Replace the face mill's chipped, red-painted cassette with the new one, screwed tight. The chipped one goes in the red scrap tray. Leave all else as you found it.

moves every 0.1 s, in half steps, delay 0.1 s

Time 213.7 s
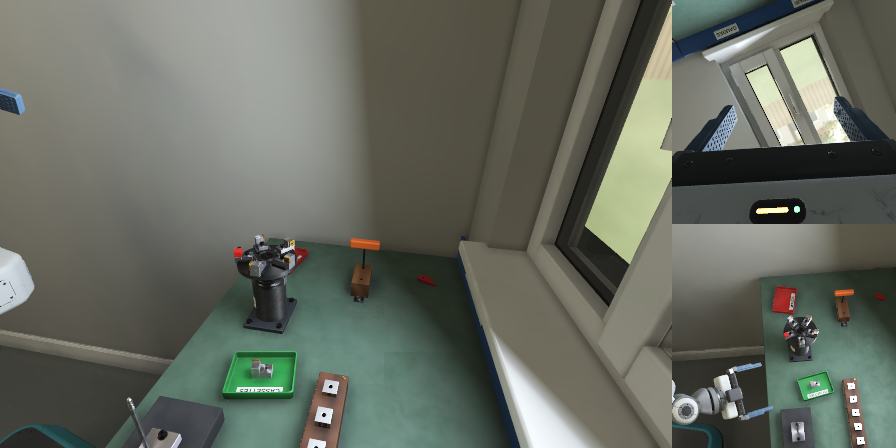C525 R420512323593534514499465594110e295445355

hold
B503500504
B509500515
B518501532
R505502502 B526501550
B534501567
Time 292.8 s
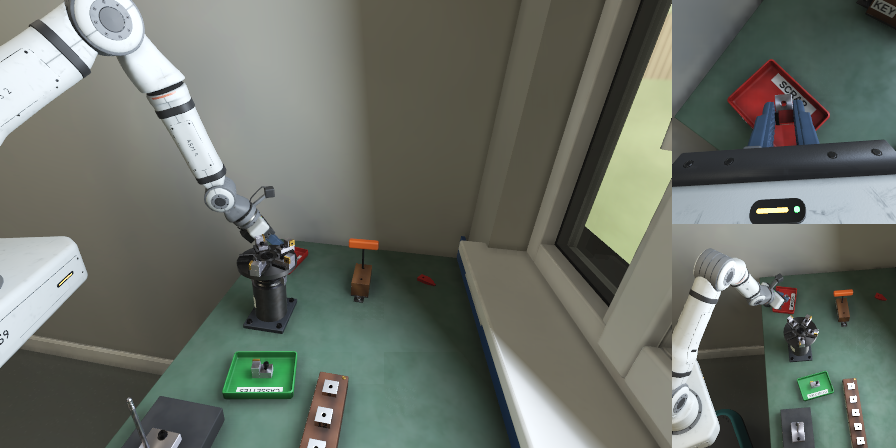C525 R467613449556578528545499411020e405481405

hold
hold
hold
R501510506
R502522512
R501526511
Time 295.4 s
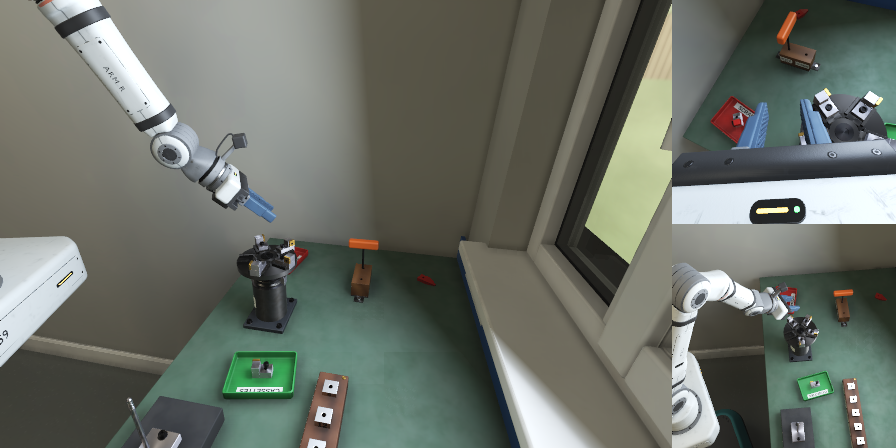C525 R467570412569569522528503404036e386452375

R506478389497516486500
R505490387497516486500
R504504385496516489500
R503518388496516493500
R503536395496516497500
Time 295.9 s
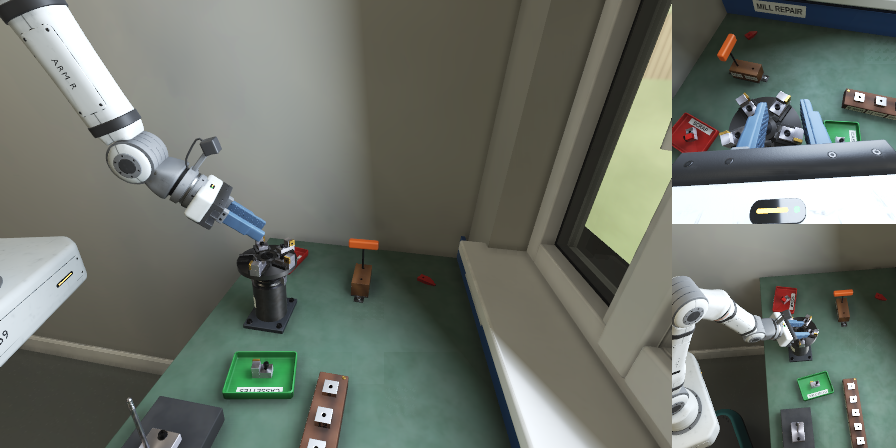C525 R468567382578561510514498401036e383448363

R502554402497514499500
R502570414498512501500
R500584427500510504500
R500594443502506508500
R499602457503504510500
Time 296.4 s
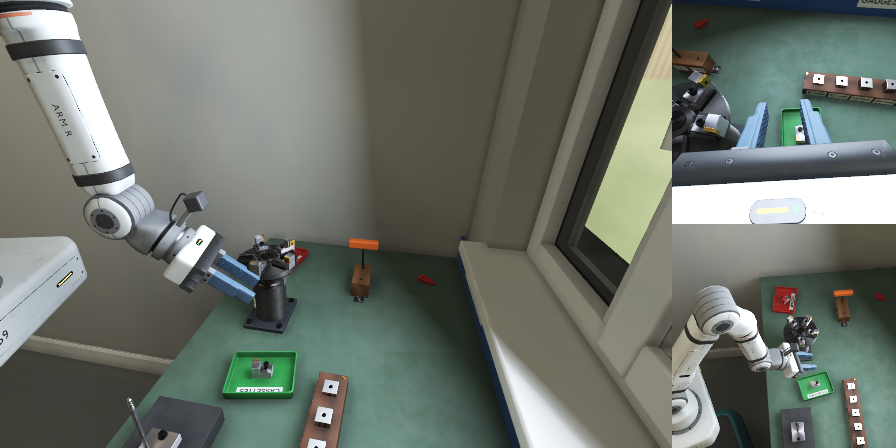C525 R468585359578563501503498400036e400455357

R498606471501502511500
R496604481502502512500
R497584490501502511500
R497560495500500509500
R497530499498500505500
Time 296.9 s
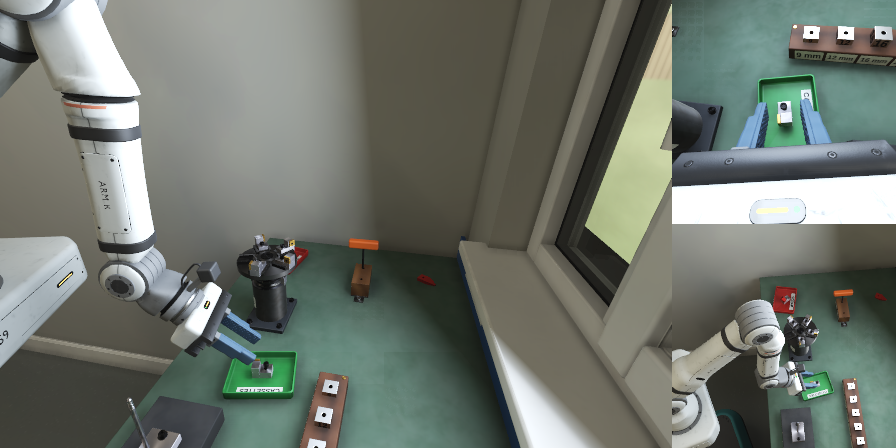C525 R468610353572570501502500400036e423475353

hold
R500500500
hold
R500502500
R499514503
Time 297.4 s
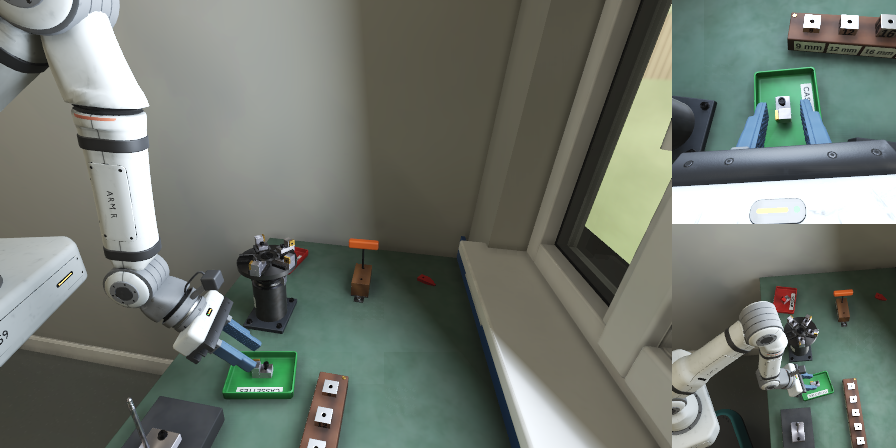C525 R468613353570571501502500400036e426478353

R502530503
R511532503
R517526502
R512514500
R504504500
